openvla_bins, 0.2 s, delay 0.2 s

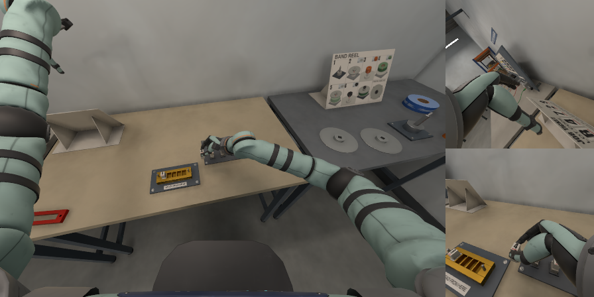R -80 14 595, -68 57 46, -21 -75 62, 5, tips 13 28 104, 13 53 105, 6 37 54. L -578 -266 475, -29 45 84, 95 24 20, 81, tips 13 10 103, 18 -89 104, 3 -89 105. Base. Head 0 47. Camera 1428, 0 -64 -77

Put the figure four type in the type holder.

96 140 120 128 128 128 0 128 128 128 128 128 128 128 128 128 128 128 128 128 128 128 255 128 128 128 128 128 128 128 128 128 128 128 128 128 128
